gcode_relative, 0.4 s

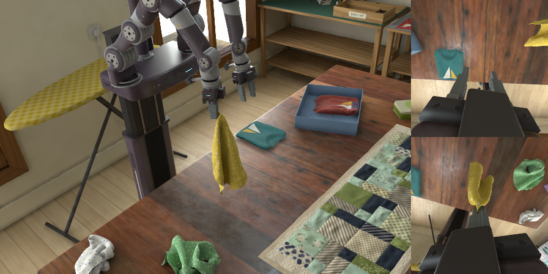R 448 -93 427, 1 0 -100, 47 -88 0, 3. L 372 198 350, 18 -1 -98, -14 -99 -2, 45. Base. Camera 1366 -1011 1214, -60 57 -56, 72 69 -9

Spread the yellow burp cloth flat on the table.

T1 G91 G1 X7.9 Y2.6 Z0.1 A0.1 B-0.3 C14.3 S0.0
T2 G91 G1 X5.0 Y-28.7 Z-12.5 A-1.0 B-5.1 C1.5 S41.3
